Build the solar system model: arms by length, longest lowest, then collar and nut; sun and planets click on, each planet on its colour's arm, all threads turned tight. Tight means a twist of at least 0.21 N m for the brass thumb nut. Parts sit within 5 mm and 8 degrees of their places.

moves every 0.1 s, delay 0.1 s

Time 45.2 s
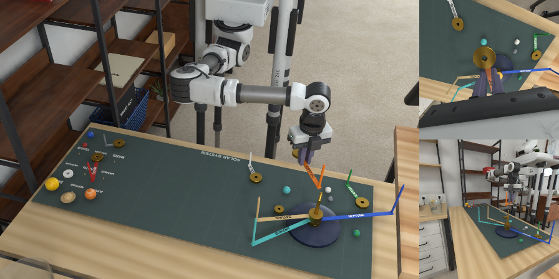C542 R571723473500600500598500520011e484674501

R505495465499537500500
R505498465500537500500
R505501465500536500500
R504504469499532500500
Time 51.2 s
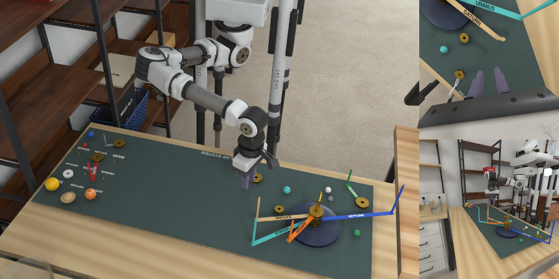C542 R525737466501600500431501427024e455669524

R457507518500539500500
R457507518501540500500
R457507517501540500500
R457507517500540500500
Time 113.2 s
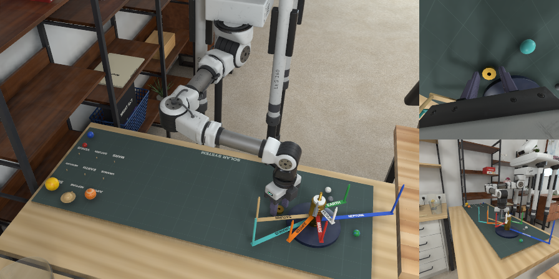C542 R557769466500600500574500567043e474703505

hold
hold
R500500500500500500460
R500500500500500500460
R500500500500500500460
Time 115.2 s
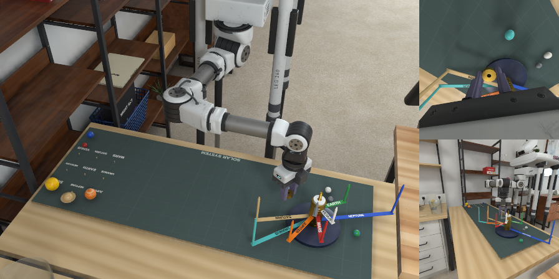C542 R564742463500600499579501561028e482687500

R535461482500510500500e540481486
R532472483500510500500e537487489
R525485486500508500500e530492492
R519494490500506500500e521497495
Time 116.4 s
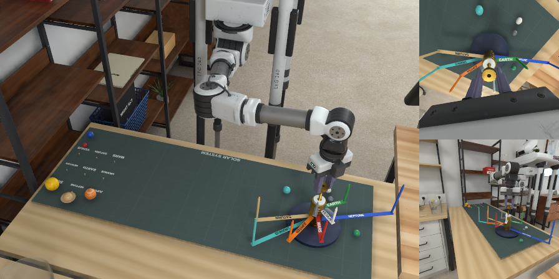C542 R581730453499600499589501545028e501681494

R500510500
R500509501
R500510500
R500511500
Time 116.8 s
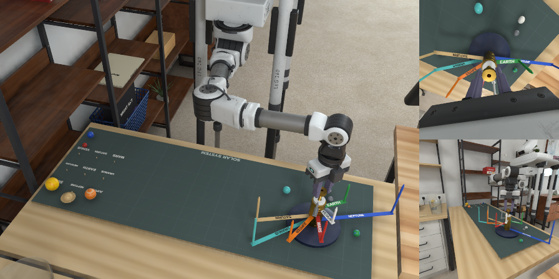C542 R581734453499600499589501545028e500684494

R500510500
R500508500
R500506500500503499500
R500503500500514499500
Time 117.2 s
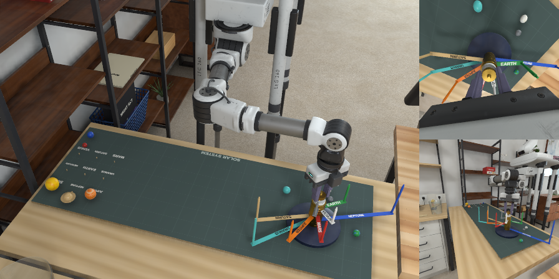C542 R581738453499600499589501545028e500686494

R500500501500527500500
R500500501500541500500
R500500501500550500500
R501500501500555500500
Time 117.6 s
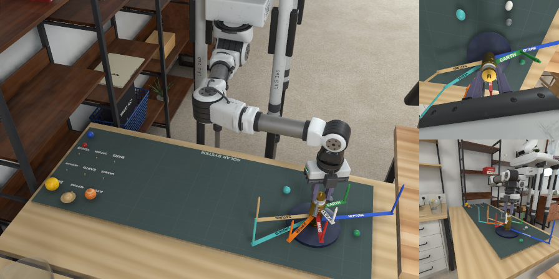C542 R581738453500600499600500502028e500686494

R501501501501556500500
R501501501501556500500e501501500
R501501501500555500500
R501501501500555500500
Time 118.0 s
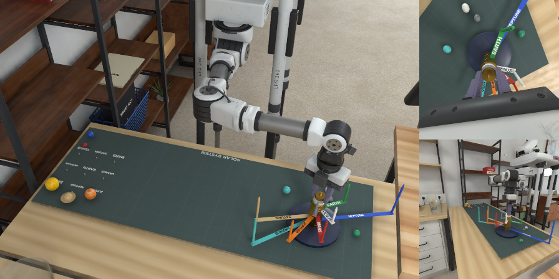C542 R581738453499600500571500430028e500685494

R501501501500556500500
R501501500500556499500
R501501500500556499500e501502499
R501501500500556500500
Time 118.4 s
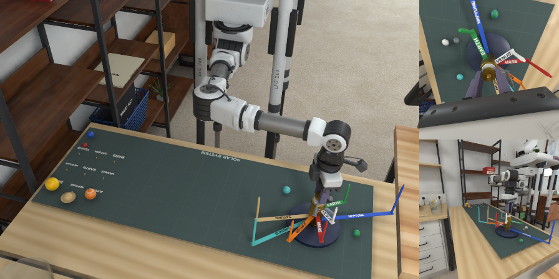C542 R581739453500600500499500400028e500684494

R501501500500556500500
R501501500500555499500
R501501499500555499500
R501501499500556500500
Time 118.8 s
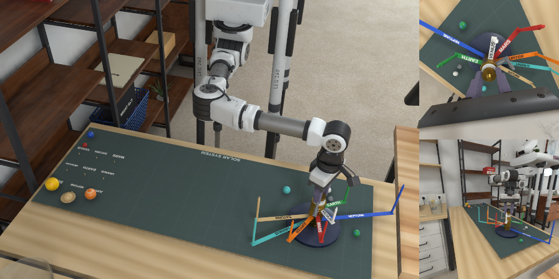C542 R581739453500600500427500431028e500684494

R501501499500556500500
R501501499500556500500
R501501499500556500500e500501500
R500501499500556500500
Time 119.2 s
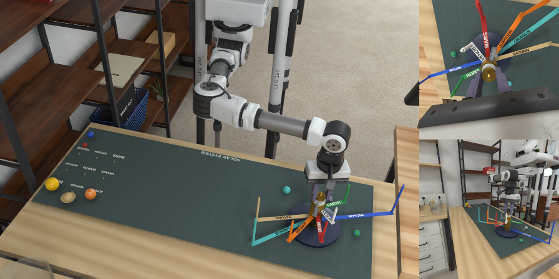C542 R581739453500600500400500505028e500682494

R500501499500556500500
R500501499500556500500
R500501499500556500500
R500501500500556500500
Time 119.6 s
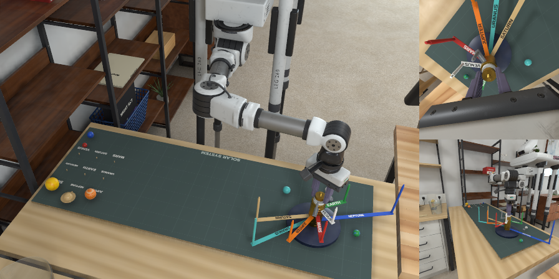C542 R581739453500600500442500581028e500681494

R500501500500554500500
R500501500500547500500
R500501500500536500500
R500501500500521500500
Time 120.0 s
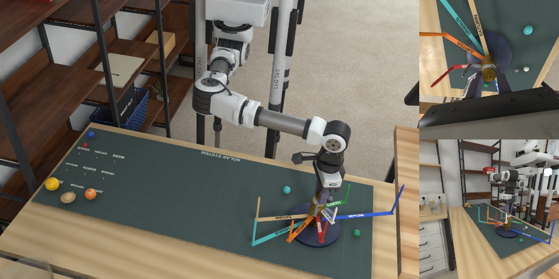C542 R581739453500600500500500600028e500679495

hold
hold
hold
R500501500500500500512
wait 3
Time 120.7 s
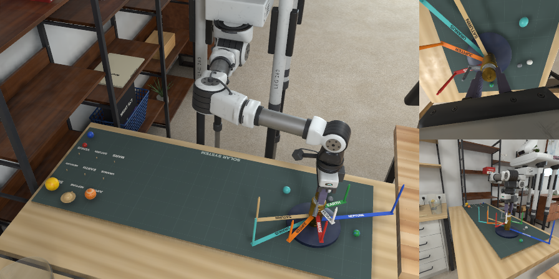C542 R581739453500600500512500599028e500678495

hold
hold
R500499500500493500500
R500499500500480500500
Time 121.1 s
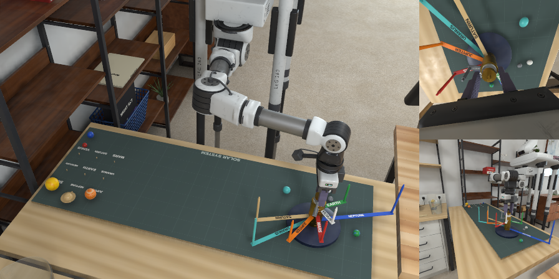C542 R581739453500600500512500599040e500678495

R500499500500465500500
R500500499500453500500
R500500499500446500500e500508499
R501500500500444500500
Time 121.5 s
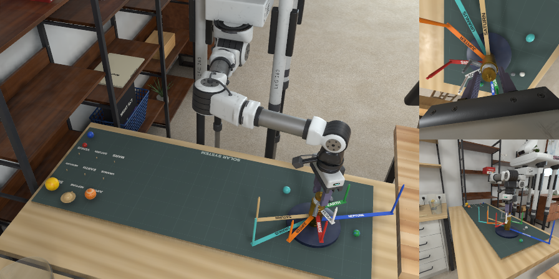C542 R581739453500600500458500591040e500680495

R501500500500444500500
R500500500500444500500
R500500500500444500500
R500500500500444500500
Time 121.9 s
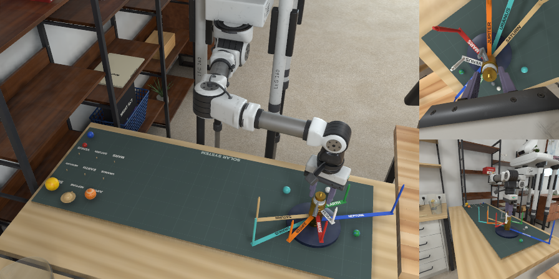C542 R581739453500600500409500542040e500682494

R500500500500444500500
R500500500500444500500
R500500500500443499500
R500500500500443499500
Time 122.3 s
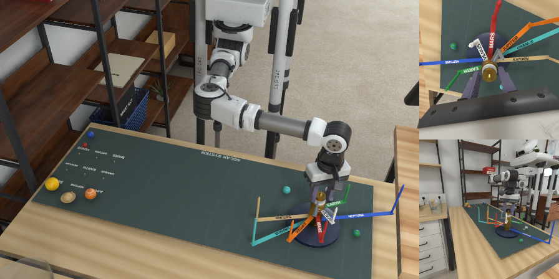C542 R582739453500600500411500454040e500683494

R500500500500444500500
R501500501500444500500
R501500500500444500500
R500500500500444500500
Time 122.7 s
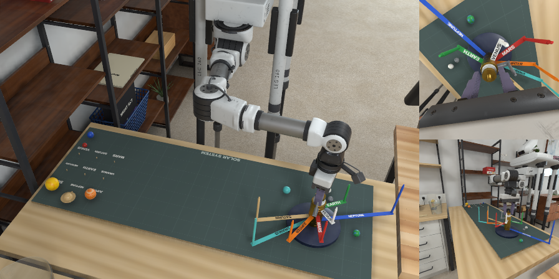C542 R582739453500600500463500407040e500684494

R500500500500444500500
R500500500500444500500
R499500500500444500500
R499500500500443500500
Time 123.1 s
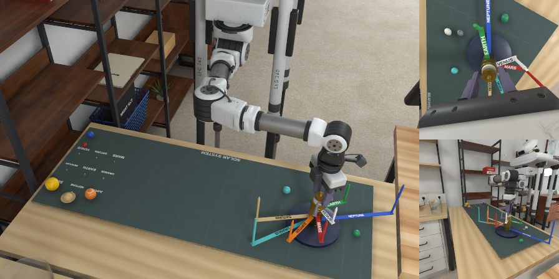C542 R582739453499600500542500409040e500684494

R499500500500443500500
R500500500500444500500e499506500
R500500500500444500500
R500501500500444500500
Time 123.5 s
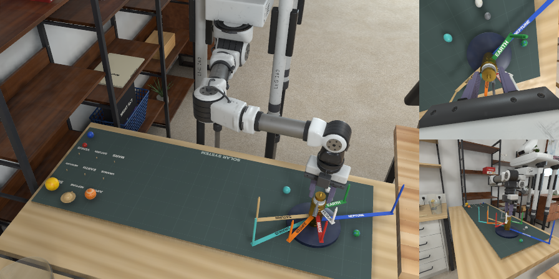C542 R581739453499600500597501477040e500686494

R500500500500444500500
R500500500500444500500
R500500500500448500500
R500500500500457500500
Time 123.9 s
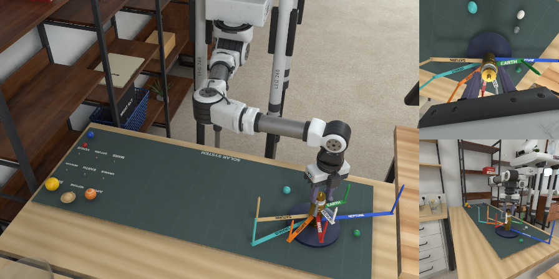C542 R581739453500600500584501555040e500687494

R500500500500471500460
R500500500500486500500
hold
hold
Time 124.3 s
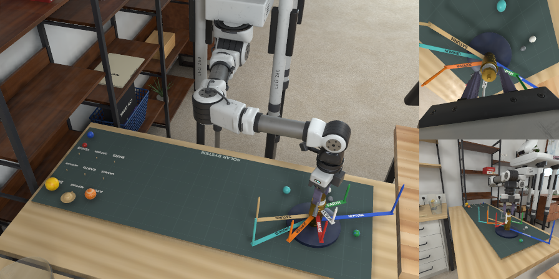C542 R581739453500600500560500580040e500687494

hold
hold
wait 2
R500500500500514500500
R500500500500529500500
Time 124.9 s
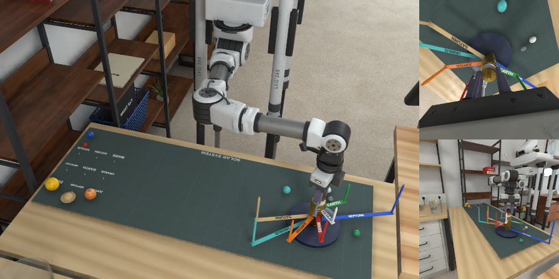C542 R581739453500600500565500576028e500686494

R500500500500542500500
R500500500500551500500
R500500500500555500500e500502500
R501500500500556500500
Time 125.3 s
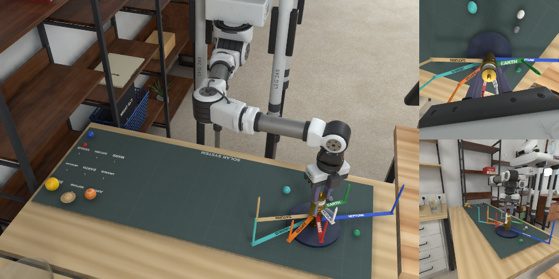C542 R581739453500600500598501517028e500686494

R501500500500556500500
R501500500500556500500
R501500500500556500500
R501500500500557500500
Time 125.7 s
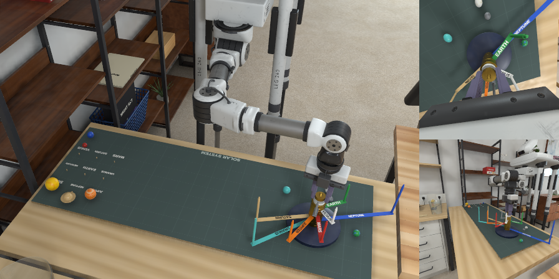C542 R581739453499600500586500449028e500686494

R501500500500557500500
R501500500500556500500
R501500500500556500500e500502500
R501500500500556500500
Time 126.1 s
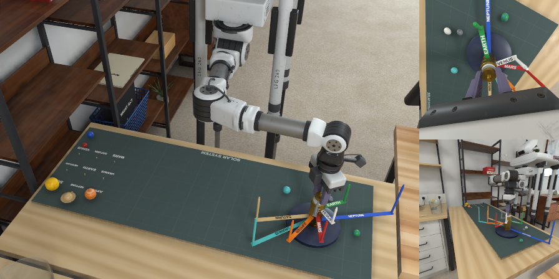C542 R581739453499600500512500401028e500685494

R501500500500556500500
R501500500500556500500
R501500500500557500500
R501500500500557500500
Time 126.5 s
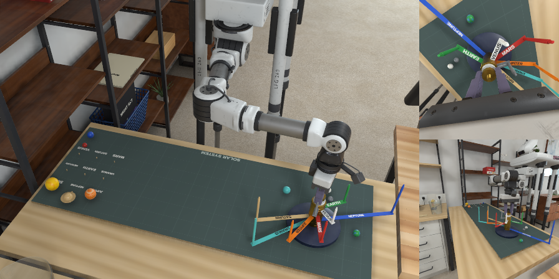C542 R581739453499600500445500416028e500684494

R501500499500556500500
R501500499500556500500
R501500499500556500500
R501500499500556500500e499498501
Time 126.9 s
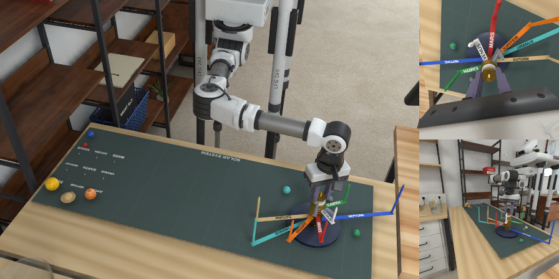C542 R581739453500600500402500482028e500683494

R501500499499557500500
R500500499499557500500
R500500499500556500500
R500500500500556500500e500498500
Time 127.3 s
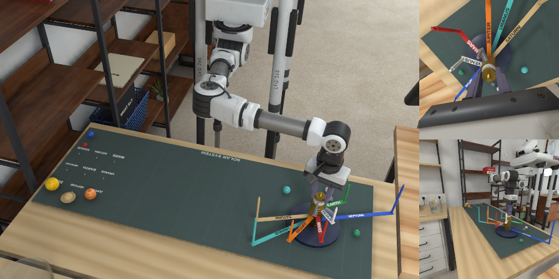C542 R581739453500600500420500559028e500681494

R500500500500556500500
R500500500500555500500
R500500500500548500500
R500500500500537500500
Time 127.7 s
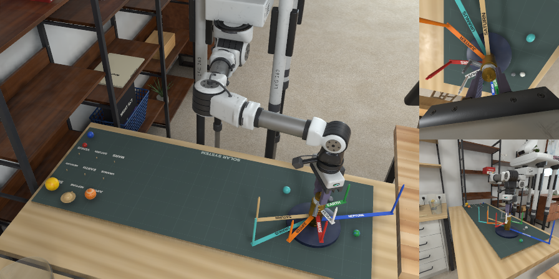C542 R581739453500600500486500599028e500680495

R500500500500521500500
hold
hold
hold
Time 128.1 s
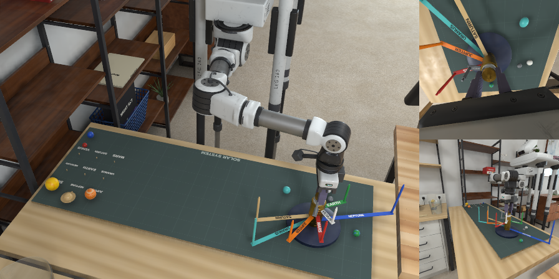C542 R581739453500600500512500599028e500679495

R500500500500500500512
hold
hold
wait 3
R500500500500493500500
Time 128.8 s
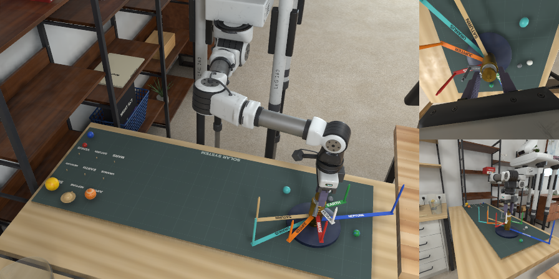C542 R581739453500600500512500599040e500679495

R500500500500480500500
R500500500500465500500
R500500499500453500500
R500500499500447500500
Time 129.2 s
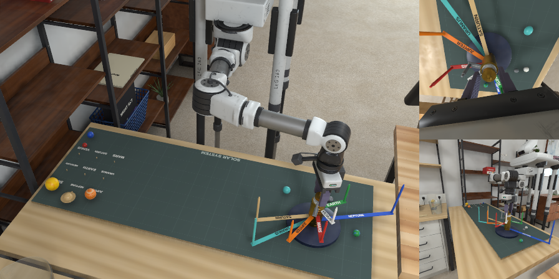C542 R581739453500600500476500597040e500680495

R500500500500444500500e500508499
R500500500500444500500
R501500500500444500500
R501499500500444500500
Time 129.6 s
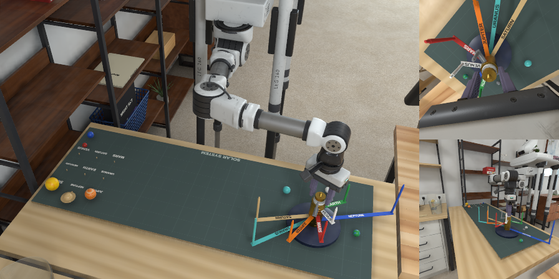C542 R581739453500600500414500551040e500682494

R500500500500443500500
R500500500500444500500
R500500500500444500500
R500500501500444500500
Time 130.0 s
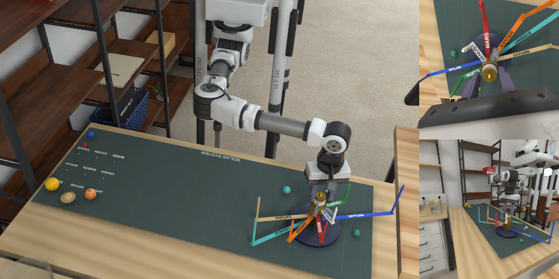C542 R581739453500600500402500482040e500683494

R500501500500444499500
R500500500500444499500
R500500500500443500500
R500500500500443500500
